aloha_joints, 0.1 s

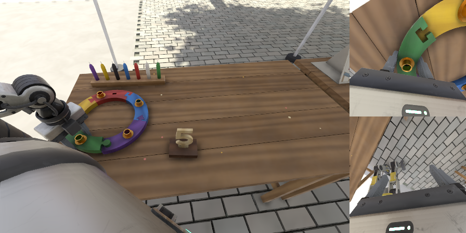R joints -6 104 31 120 -65 103 -142, 306 -351 287, 0 0 -100, 0 -100 0, 110. L joints 95 127 -119 134 -110 75 104, 162 439 25, 0 0 -100, 100 6 0, 50. Torso joints 387. Base. Head 31 50. Camera 106 40 455, 55 33 -77, 52 -85 0
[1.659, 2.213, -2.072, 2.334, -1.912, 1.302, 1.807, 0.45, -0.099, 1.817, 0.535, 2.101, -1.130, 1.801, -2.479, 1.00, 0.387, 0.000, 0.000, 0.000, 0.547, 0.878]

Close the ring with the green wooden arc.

[1.657, 2.202, -2.104, 2.322, -1.932, 1.273, 1.814, 0.36, -0.099, 1.818, 0.535, 2.101, -1.130, 1.801, -2.479, 1.00, 0.387, 0.000, 0.000, 0.000, 0.547, 0.878]
